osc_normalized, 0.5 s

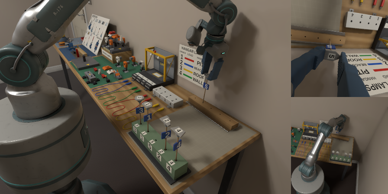R 693 -9 992, 6 24 -97, -10 97 23, 36. Base. Camera 260 -640 1313, 22 83 -52, 96 -27 -2

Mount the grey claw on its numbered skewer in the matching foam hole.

[-0.232, -0.171, 0.297, -0.002, 0.013, -0.420, 0.40, 0.000, 0.000, 0.000]
